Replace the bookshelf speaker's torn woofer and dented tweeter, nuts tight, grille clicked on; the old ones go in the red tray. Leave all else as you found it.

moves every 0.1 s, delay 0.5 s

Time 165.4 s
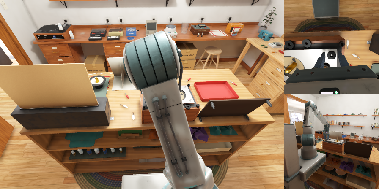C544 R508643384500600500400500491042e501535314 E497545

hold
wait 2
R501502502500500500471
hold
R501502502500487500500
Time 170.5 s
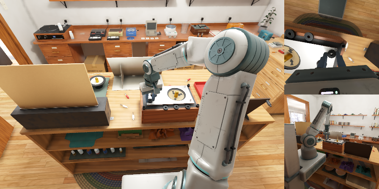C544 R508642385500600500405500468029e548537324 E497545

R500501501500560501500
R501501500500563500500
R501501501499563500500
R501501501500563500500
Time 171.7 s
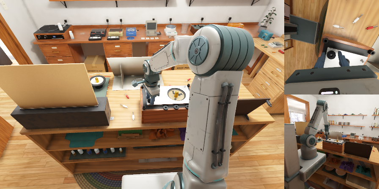C544 R508643385500600500472500596042e535533321 E497545

R501501501500563500500
R501502501500563500500
R501502501500563500500
R501501501500563501500
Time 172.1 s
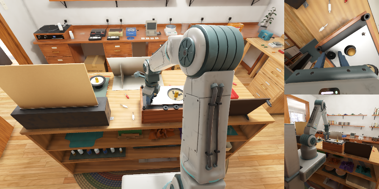C544 R508643385500600499555501584042e529533319 E497545

R501501501500563501500
R501501501499563501500
R501502501499563500500
R501502501500562500500
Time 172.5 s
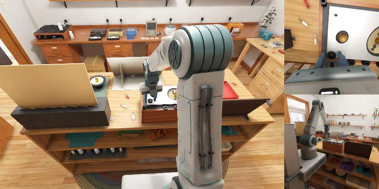C544 R508643385500600500599500512042e523532318 E497545

R501502501500562500500
R502501501500563501500
R502501502500563500500
R501501501500563500500
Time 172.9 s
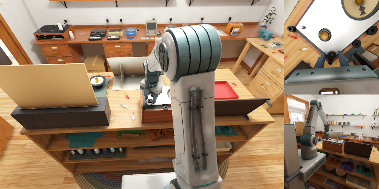C544 R508643384500600500573500432042e518532317 E497545

R500502501500563500500
R501502501500563500500
R502502501500563500500
R501501501500559500500
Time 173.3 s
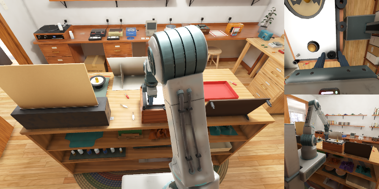C544 R508643384500600499496499400042e512533316 E497545

R501501501500539500500
hold
hold
R501502501
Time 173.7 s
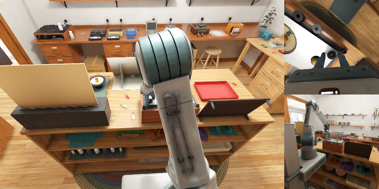C544 R508643384500600499421500439042e506534315 E497545

hold
R500502501500500500460
R501501501500500500460
R501501501500500500471
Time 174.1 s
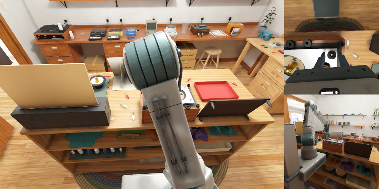C544 R508643384500600499400500491042e501535314 E497545

hold
R501502502500487500500
R501501502500464500500
R501501502500445500500
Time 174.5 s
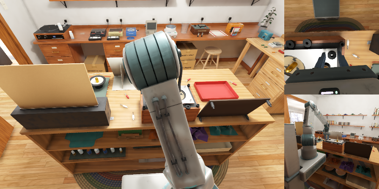C544 R508643384500600499400500491029e501535314 E497545

R501501502500438500500
R501501502500437500500
R501501502499437500500
R501501502499437500500
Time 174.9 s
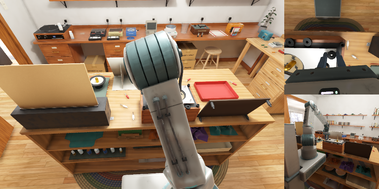C544 R508643384500600500402500479029e502535314 E497545

R501501502500438500500
R500501501500438500500
R500501501500437500500
R500501502500437500500
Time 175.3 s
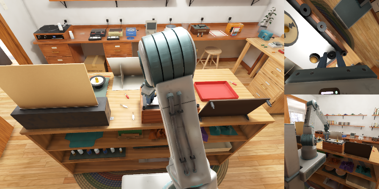C544 R508643384500600500451500413029e508534315 E497545

R500501502499437500500
R501501501499437500500
R501501501500437500500
R501501501500437500500
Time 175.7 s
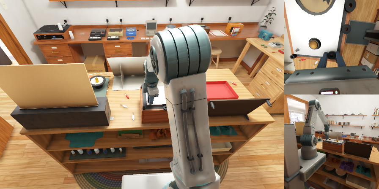C544 R508643384500600500534500406029e514533316 E497545

R501501501500437500500
R501501502500437500500
R501501502500437500500
R501501502500438499500
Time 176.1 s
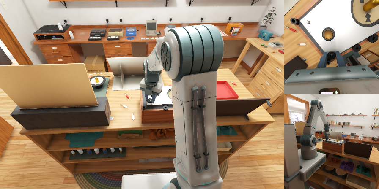C544 R508643384500600499594500465029e520532317 E497545

R500501502500438499500
R500501502500437500500
R501501502500437500500
R501501502500437500500
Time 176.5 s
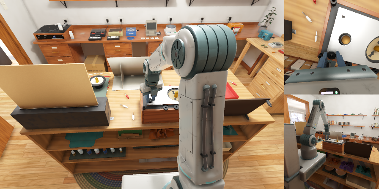C544 R508642385500600500587500549029e525532318 E497545

R501501502500437500500
R501501503500437500500
R501501503501437501500
R501501503501437501500
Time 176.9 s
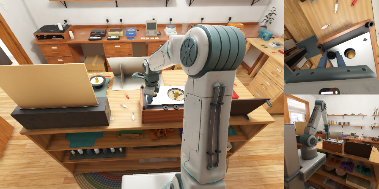C544 R508642385500600499519501598029e531533320 E497545

R500502503501437500500
R500502503501437500500
R500502504501437500500
R500500504500450501500
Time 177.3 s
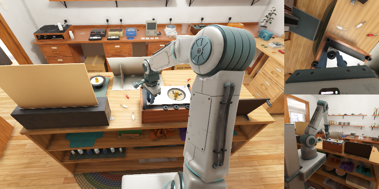C544 R508642385501600499437501578029e537534321 E497545

R500499504500473500500e504497495
hold
R500499504501500500500
hold
